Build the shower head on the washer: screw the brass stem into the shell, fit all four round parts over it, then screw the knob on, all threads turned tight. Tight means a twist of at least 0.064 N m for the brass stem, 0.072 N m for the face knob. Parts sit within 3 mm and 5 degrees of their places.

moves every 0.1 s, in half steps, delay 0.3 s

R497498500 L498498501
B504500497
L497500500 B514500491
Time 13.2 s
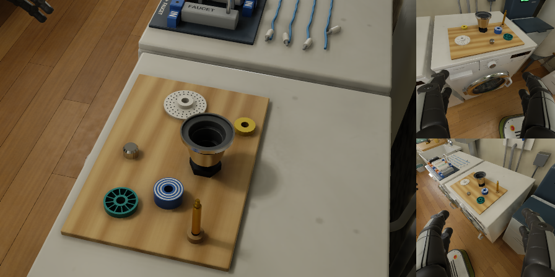C545 R431636357561561550557510419126t518426647i518574647m482574647r482426647e340646354 L420668485565562456446497416126t518574647i518426647m482426647r482574647e332654457

R500500500 B528500482
B540499474
B546499470
B547498469
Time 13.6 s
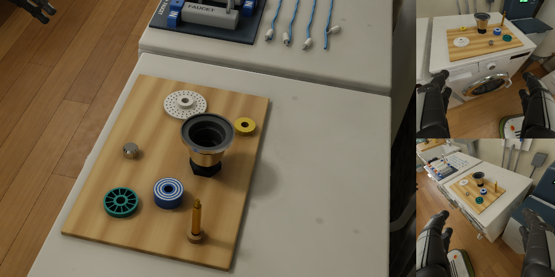C545 R432635353563561548555509417126t518426647i518574647m482574647r482426647e343646350 L425667481564561454444497417126t518574647i518426647m482426647r482574647e338654454

B543499472
B535499477
B521500485
hold
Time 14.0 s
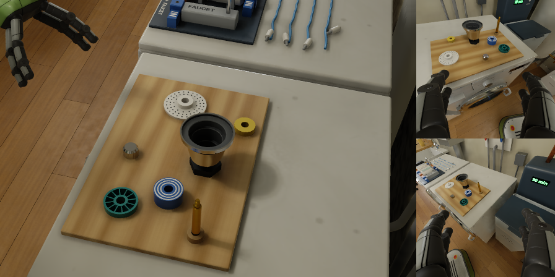C545 R446637331566562543548510413126t518426647i518574647m482574647r482426647e353646339 L449669460559563449437497423126t518574647i518426647m482426647r482574647e357654442

hold
hold
hold
hold
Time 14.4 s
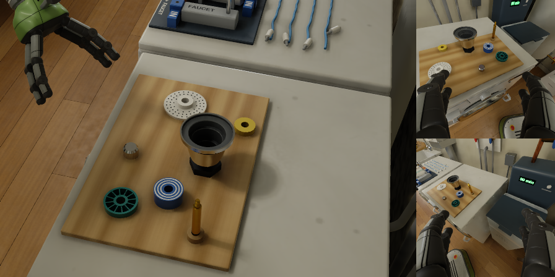C545 R447636326567561541545510411126t518426647i518574647m482574647r482426647e355646336 L453668454558562448435497424126t518574647i518426647m482426647r482574647e363654438

hold
hold
hold
hold
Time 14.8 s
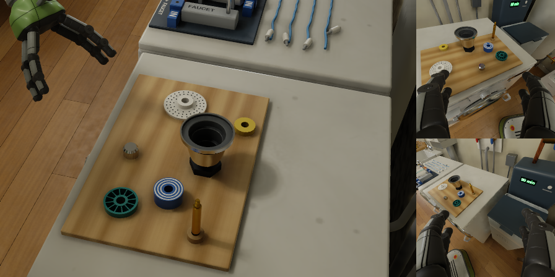C545 R446636327567561541546510411126t518426647i518574647m482574647r482426647e355646335 L453668455558562447435497424126t518574647i518426647m482426647r482574647e362654439

hold
L508498504503500503500t500499500i500501500m500501500r500499500
L524498506504498507500t500493500i500507500m500507500r500493500
L545496510506498513500t500488500i500512500m500512500r500488500
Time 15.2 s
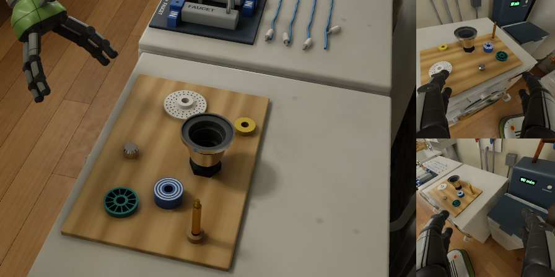C545 R447636326567561541545510411126t518426647i518574647m482574647r482426647e355646335 L453668455558562447435497424126t518574647i518426647m482426647r482574647e363654439

L563496513510496518500t500489500i500511500m500511500r500489500
L576494507514494523500t500491500i500511500m500511500r500489500
L579492494516492526500t500494500i500511500m500511500r500489500
L571490470516492526500t500495500i500511500m500511500r500489500
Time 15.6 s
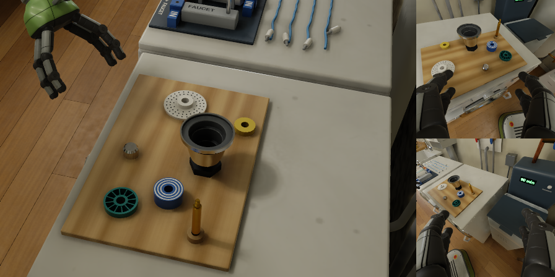C545 R447636326567561541545510411126t518426647i518574647m482574647r482426647e356646335 L460668456554568450436495424113t518565647i518435647m482435647r482565647e367654443

L560490444516492526500t500495500i500511500m500511500r500489500
L550492422517492527500t500494500i500511500m500511500r500489500
L545492410519490526500t500492500i500510500m500510500r500490500
L543492404518490524500t500491500i500505500m500505500r500495500e573470473
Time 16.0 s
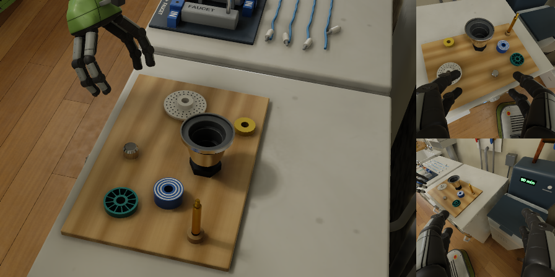C545 R447636327567562541545510411126t518426647i518574647m482574647r482426647e356646335 L475667453542581460441491420092t518556647i518448647m482448647r482552647e383650452

L544492403518492524500t500491500i500504500m500504500r500496500
L543494404518492524500t500500499i500501500m500501500r500499500
L546494405518490524500t500495499i500515498m500515498r500485498
L544494406518490524500t500499500i500501500m500501500r500499500
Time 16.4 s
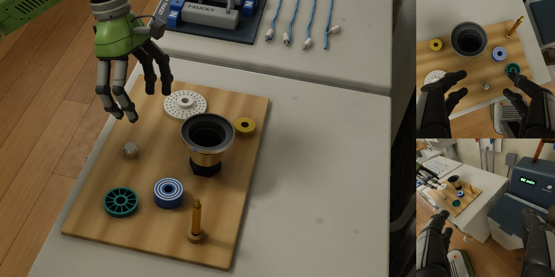C545 R447636326567561541545510411126t518426647i518574647m482574647r482426647e356646335 L486667432525594475449491415071t518545647i518458647m482458647r482542647e401642447

L544494403519490523500t500494500i500506499m500506499r500494499
L544496406518492522500t500498500i500494500m500494500r500506500e587434433
L542498410517492520500e586432431
Re503498497 L535502424516492516500e574440439
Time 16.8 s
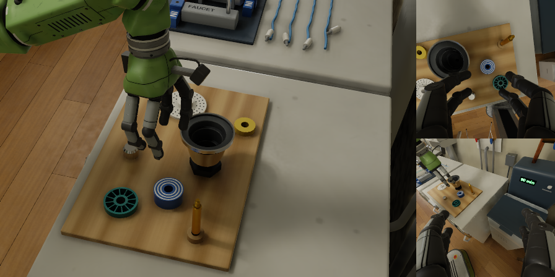C545 R447636326567562541545510411126t518426647i518574647m482574647r482426647e355646335 L496666413508599490456494410062t518542646i518464646m482464646r482536646e419628435

L527504441512494511500
L515508464505496506500
L506506485501498502500
L500506497
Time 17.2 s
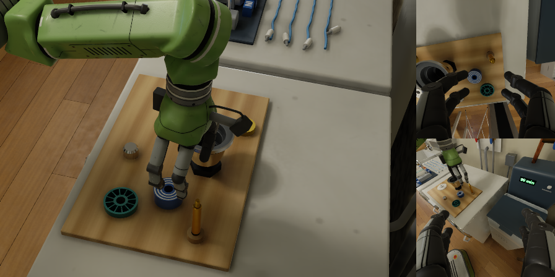C545 R447636326567562541545510411126t518426647i518574647m482574647r482426647e356646335 L503666398496600501461499408064t518541646i518461646m482461646r482539646e432618425

hold
hold
hold
hold
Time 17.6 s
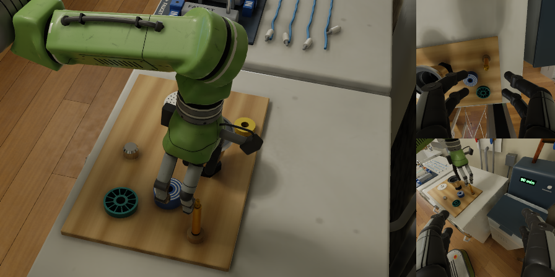C545 R447636326567561541545510411126t518426647i518574647m482574647r482426647e355646335 L505668394494600503462500407064t518541646i518460646m482460646r482540646e437614420

hold
L494496502
hold
hold
hold
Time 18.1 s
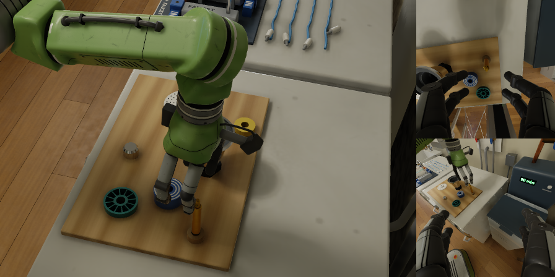C545 R447636326567561541545510411126t518426647i518574647m482574647r482426647e355646335 L505668394494600503462500407064t518541646i518460646m482460646r482540646e437614420

hold
L497506500t500494500i500505500m500505500r500495500
L497514500t500489500i500511500m500511500r500489500
L497526500t500488500i500512500m500512500r500488500
L496536501t500488500i500512500m500512500r500488500
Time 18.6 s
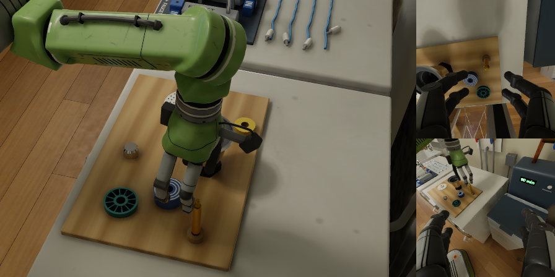C545 R447636326567561541545510411126t518426647i518574647m482574647r482426647e355646335 L505668394494600503462500407064t518541646i518460646m482460646r482540646e436614421

L494542499t500498500i500501500m500501500r500499500
L497538500500500500500t500495499i500507499m500507499r500493499
L497528500t500498500i500501500m500501500r500499500
L498514501t500496500i500504500m500504500r500496500
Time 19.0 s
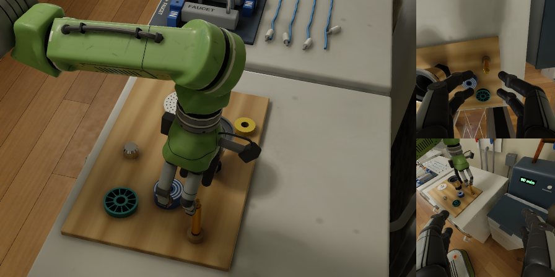C545 R447636326567561541545510411126t518426647i518574647m482574647r482426647e355646335 L505674394494600503462500407037t518526646i518473646m482473646r482527646e436618421

L496506501t500497501i500503501m500503501r500497501
Lt500496501i500504501m500504501r500496501
Lt500496500i500504500m500504500r500496500
Lt500495500i500505500m500505500r500495500
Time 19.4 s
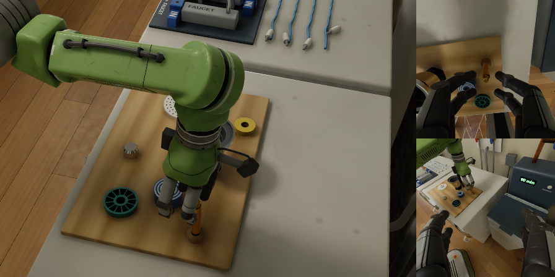C545 R447636326567561541545510411126t518426647i518574647m482574647r482426647e355646335 L505680394493600503462500407032t518523646i518476646m482476646r482524646e436620421

Lt500494500i500505500m500505500r500495500
Lt500495500i500505500m500505500r500495500
Lt500495500i500505500m500505500r500495500
Lt500495500i500505500m500505500r500495500
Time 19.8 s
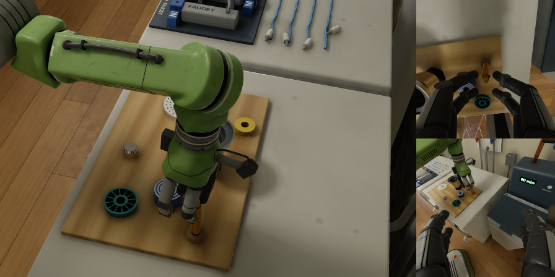C545 R447636326567561541545510411126t518426647i518574647m482574647r482426647e355646335 L504680394493600503462500407021t518518647i518481647m482481647r482519647e436620421

Lt500495500i500505500m500505500r500495500
Lt500500499i500501500m500505500r500495500
Li500500499m500505500r500495500
Lt500500499m500505500r500495500
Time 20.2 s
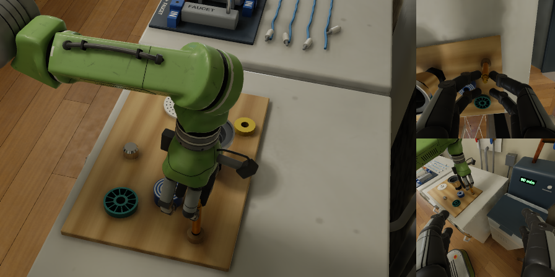C545 R447636326567561541545510411126t518426647i518574647m482574647r482426647e355646335 L504680394493600503462500407011t518513647i518485647m482486647r482514647e436620421

Lm500505500r500495500
Lt500498499i500505498m500504498r500496498
Lt500491497i500514495m500512494r500488494
Lt500485493i500522490m500520488r500480488
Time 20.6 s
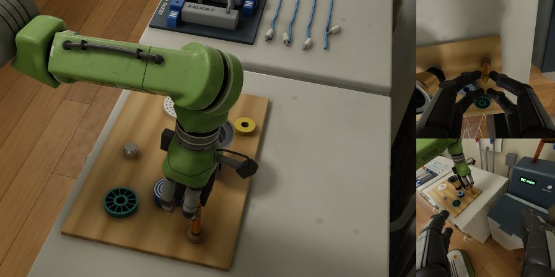C545 R447636326567561541545510411126t518426647i518574647m482574647r482426647e355646335 L504680394493600503462500407013t518513646i518485647m482491647r482509647e436620421

Lt500483492i500524489m500522487r500478487
hold
L498490501
L497484503
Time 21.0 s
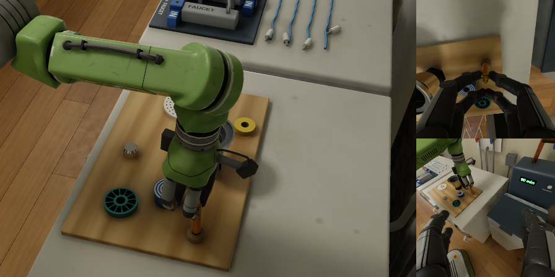C545 R447636326567561541545510411126t518426647i518574647m482574647r482426647e355646335 L504680394493600503462500407008t518511646i518487646m482495645r482505645e436620421

L497472503500496500500
L495464504500492500500
L499452514500484500500
L499446530500476500500e503476516
L500442547500472500500e505478522
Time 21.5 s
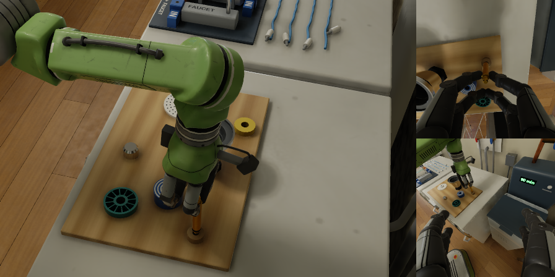C545 R447636326567561541545510411126t518426647i518574647m482574647r482426647e355646335 L505676394493600503464500407008t518512646i518488646m482495645r482505645e436617421

L502442561500470500500
L502444574501468502500
L504446580501466502500
L504456580500468500500
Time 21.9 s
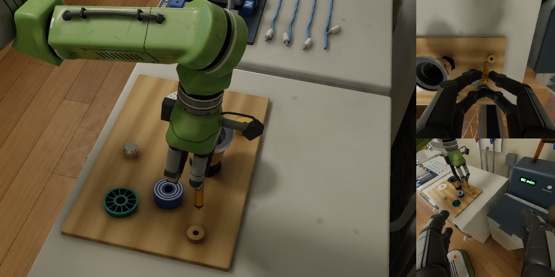C545 R447636326567561541546510412126t518426647i518574647m482574647r482426647e355646336 L505665401493600501480500402008t518512646i518488646m482495645r482505645e436613426

L506470579500470500500
L505486571500474500500
L504498564500478500500
L500506547501486502500
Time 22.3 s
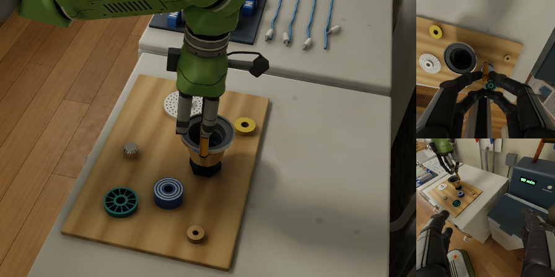C545 R447636326567561541546510411126t518426647i518574647m482574647r482426647e355646336 L506656418493600500504500400008t518512646i518488646m482495645r482505645e436606434

L499506530
L499504514502498499500
hold
hold
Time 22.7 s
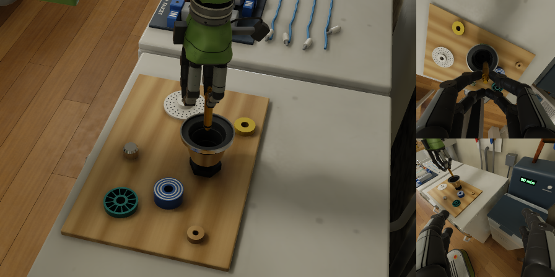C545 R447636326567561541545510411126t518426647i518574647m482574647r482426647e355646336 L507655429493600499517500401008t518512646i518488646m482495645r482505645e436606439

hold
hold
hold
L496496498
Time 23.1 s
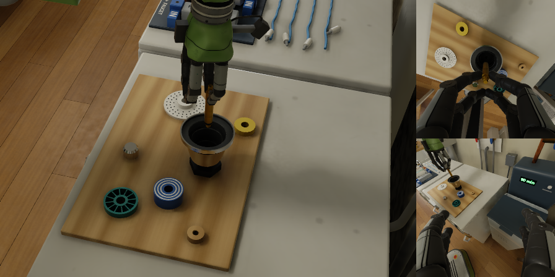C545 R447636326567561541545510411126t518426647i518574647m482574647r482426647e355646336 L508656431493600499518500402008t518512646i518488646m482495645r482505645e436606439

Le503504500
hold
L496498498
hold
hold
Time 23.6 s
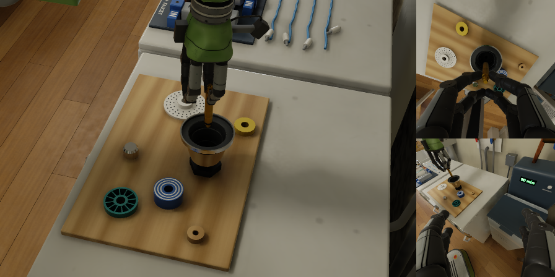C545 R447636326567562541545510411126t518426647i518574647m482574647r482426647e355646336 L507656431493600499518500402008t518512646i518488646m482495645r482505645e436607439

L497502500
L497508500
L497522500
L497538500
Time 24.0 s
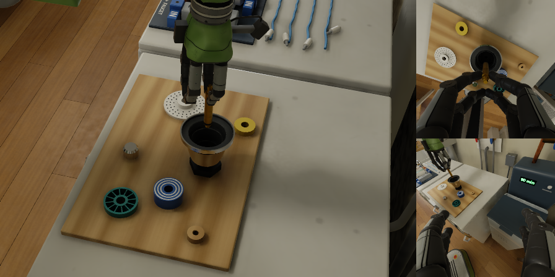C545 R447636326567561541545510411126t518426647i518574647m482574647r482426647e355646336 L508656430493600499518500402008t518512646i518488646m482495645r482505645e436607439

L497550500
L497552500499500498500
Re502498499 L497548500e500538500
L497538500
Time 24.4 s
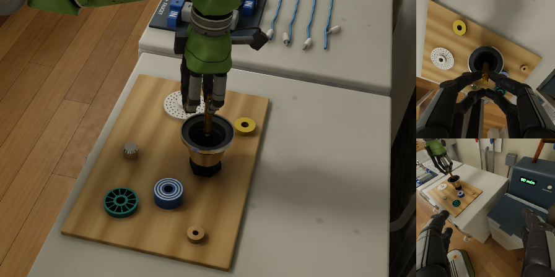C545 R447636326567561541545510411126t518426647i518574647m482574647r482426647e355646336 L508664430493600499518500402008t518512646i518488646m482495645r482505645e436612439

L496526501
L494518499
L496512498
L497506500500508500500
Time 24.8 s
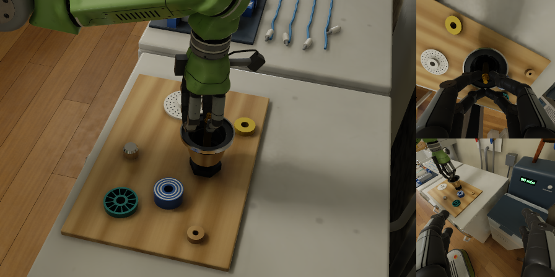C545 R447636326567562541545510411126t518426647i518574647m482574647r482426647e355646336 L508672430493600499518500402008t518512646i518488646m482495645r482505645e435617439

L497502505500546500500
L496500514500590500500
L500500516500614500500
L503500516500620500500
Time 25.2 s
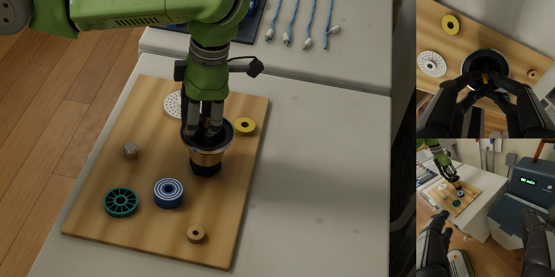C545 R447636326567561541545510411126t518426647i518574647m482574647r482426647e355646336 L508674431493600499505500400008t518511646i518487646m482495645r482505645e435619439

L506500513500618500500
L507500512500618500500
L510500509500618500500
L512500505500618500500
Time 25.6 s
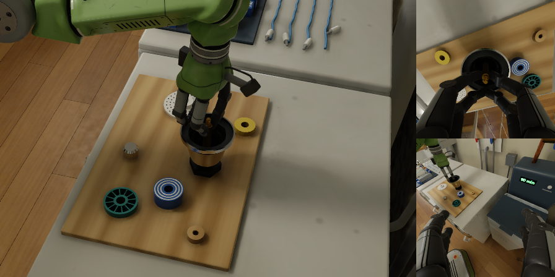C545 R447636326567561541545510411126t518426647i518574647m482574647r482426647e355646336 L509674434495600504430500429008t518511646i518488646m482495645r482505645e436623439

L514500501502618499500
L514500498502618499500
L513500494500618500500
L512500493500618500500
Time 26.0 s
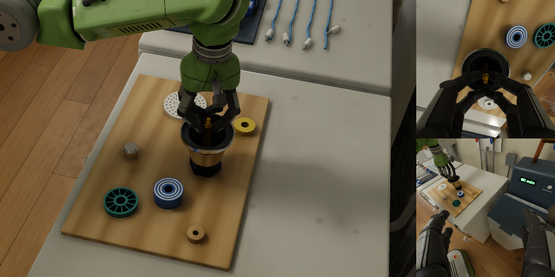C545 R447636326567561541545510411126t518426647i518574647m482574647r482426647e355646336 L512674436500600506400500495008t518511646i518488646m482495645r482505645e436626439

L511500488500618500500
L507500486500618500500
L504498483500618500500
L502498483499618498500
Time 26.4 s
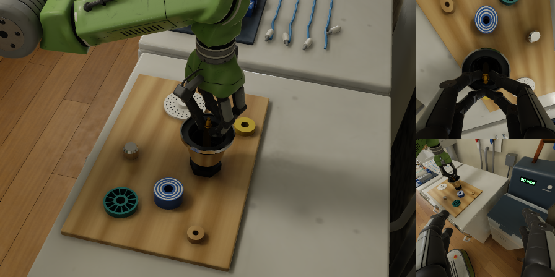C545 R447636326567561541545510411126t518426647i518574647m482574647r482426647e355646336 L515674434505600504439500579008t518511646i518488646m482495645r482505645e437630439

L497498481499618498500
L494498484500618497500
L490498485502618499500
L486498486500618500500
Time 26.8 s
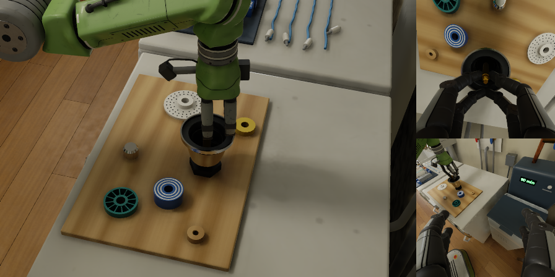C545 R447636326567561541545510411126t518426647i518574647m482574647r482426647e355646336 L516675431507600499508501600008t518511646i518488646m482495645r482505645e437631439

L484498487500618500500
L482498491500616500500
L481498495500616500500
L480498498500618500500
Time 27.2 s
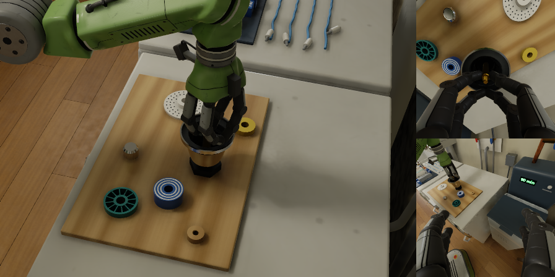C545 R447636326567561541545510411126t518426647i518574647m482574647r482426647e355646336 L515674428504600494580500559008t519511646i518488646m482495645r482505645e438632439

L480498501500618500500
L481498505500618500500
L482498510500618500500
L485496510500610500500
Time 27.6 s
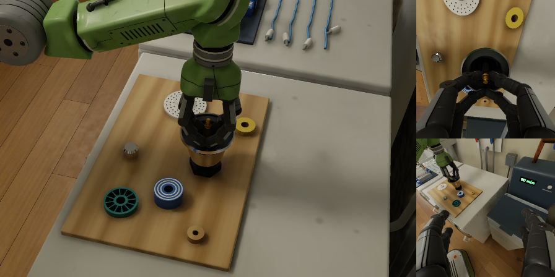C545 R447636326567561541545510411126t518426647i518574647m482574647r482426647e355646336 L511675427498600494595500469008t519511646i518488646m482495645r482505645e438633439

L490496506500570500500
L494496502500528500500
hold
hold
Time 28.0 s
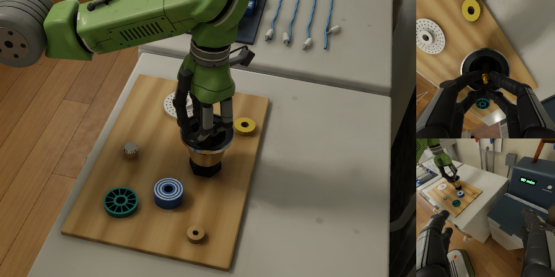C545 R447636326567561541545510411126t518426647i518574647m482574647r482426647e355646336 L508675429494600497551500414008t519511646i518487646m482495645r482505645e438633439

Lt500487495i500517493m500516492r500484492
Lt500496499i500506498m500506498r500494498
Lt500501500i500499500m500499500r500501500
Lt500501500m500499500r500501500
Lt500502499i500499499m500498499r500502499
Lt500502499i500498499m500498499r500502499
Lt500506500i500495500m500493500r500507500
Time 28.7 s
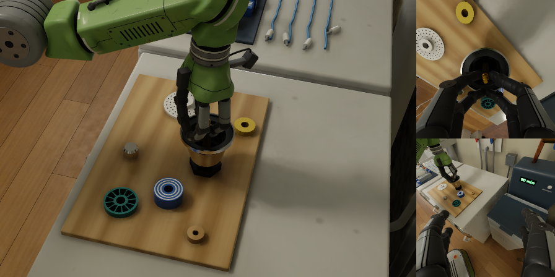C545 R447636326567561541545510411126t518426647i518574647m482574647r482426647e355646336 L508674429494600497549500413011t519513647i518486646m482493646r482507646e438633439

Lt500505500i500494500m500491501r500509501
Lt500502501i500497501m500491502r500509502
Li500500501r500506501
L497498500500492500500t500500501
L501498494500450500500
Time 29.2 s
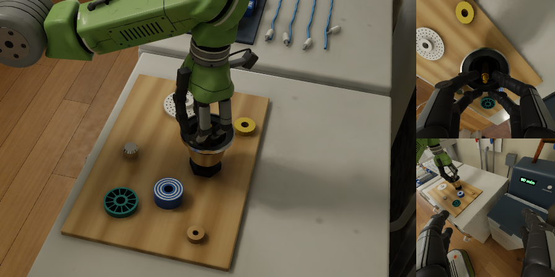C545 R447636326567561541545510411126t518426647i518574647m482574647r482426647e355646336 L508674429494600497549500413022t519519646i518480646m482486646r482514646e438633439

L505496491500406500500m500499500
L508496488499382498500
L511496491499378498500
L512496495500378500500
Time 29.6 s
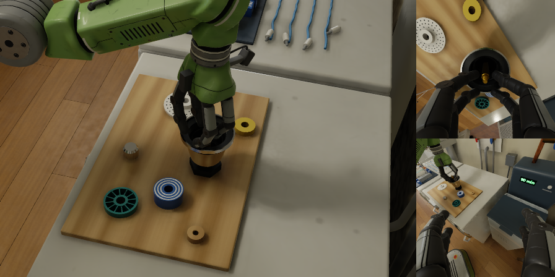C545 R447636326567561541545510411126t518426647i518574647m482574647r482426647e355646336 L509674428495600495575500434021t519519647i518481647m482482647r482518646e438632439

L513498500500378500500
L515498503500378500500
L514496507500378500500
L510496512500378500500e500496500
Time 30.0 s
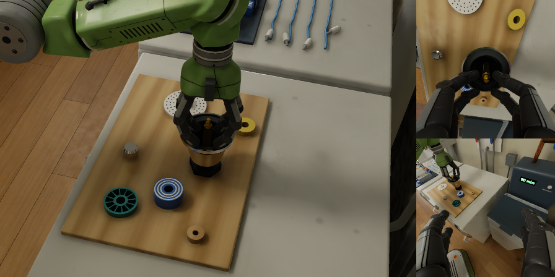C545 R447636326567561541545510411126t518426647i518574647m482574647r482426647e355646336 L512674427500600493600500505021t519519647i518481647m482481647r482518646e437631439

L506498513500378500500
L504496515500378500500
L503496516500378500500
L498496517500378500500
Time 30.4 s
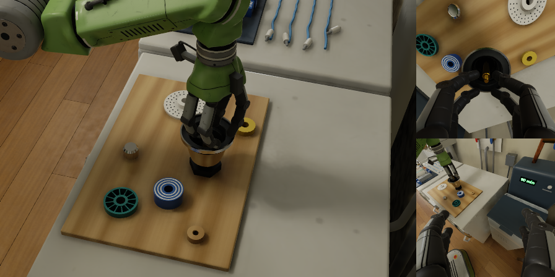C545 R447636326567562541545510411126t518426647i518574647m482574647r482426647e355646336 L516674429506600496550500587021t519519647i518481647m482481647r482518646e437630439

L494496518500378500500e498490501
L490496516500376500500e502492499
L486498514500376500500
L483498511500378500500
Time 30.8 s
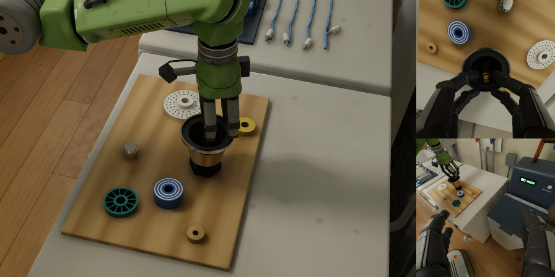C545 R447636326567561541545510411126t518426647i518574647m482574647r482426647e355646336 L516674433506600502465500594021t519519647i518481647m482481647r482518646e437627439

L481498508500378500500
L481496505500376500500
L480496501500376500500
L480496498500378500500
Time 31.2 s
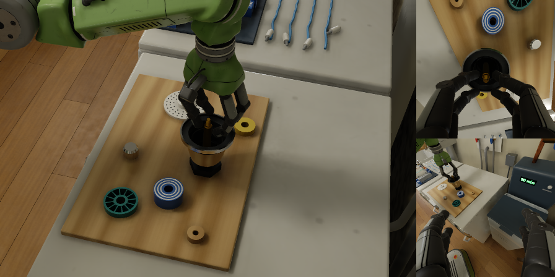C545 R447636326567561541545510411126t518426647i518574647m482574647r482426647e355646336 L513674435502600506405500532021t519519647i518481647m482481647r482518646e436624439

L481496493500378500500e503478497
L482496491500378500500
L485496489500378500500e504482499
Re502500499 L488498486500378500500e503484500
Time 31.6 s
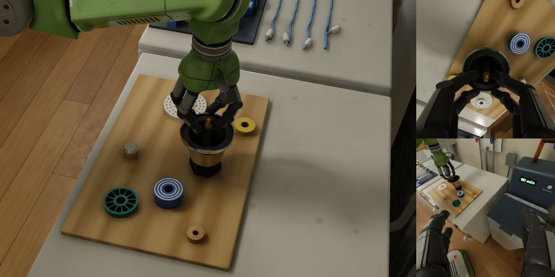C545 R447636326567561541545510411126t518426647i518574647m482574647r482426647e355646336 L510673435497600506410500456021t519519647i518481647m482481647r482518646e435620439

L492496484500378500500e504494499
Re503504497 L495496481498376501500e503490500
L497496484500386500500t500496500i500504500m500503500r500498500e503496500
L499496490500430500500t500494500i500506500m500506500r500495500e502500499
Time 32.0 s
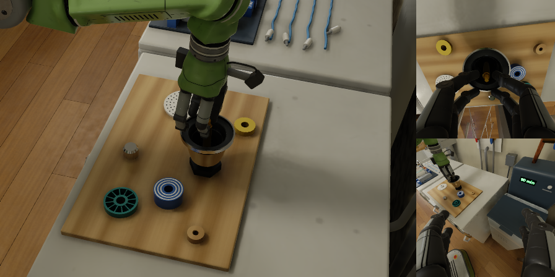C545 R447636326567561541545510411126t518426647i518574647m482574647r482426647e355646336 L508673432493600501487500401021t519519647i518481647m482481647r482518646e435616439

Lt500494500
Li500504500m500505500r500495500
Lt500495497i500506497m500505497r500495498
Lt500489495i500515493m500513494r500488494
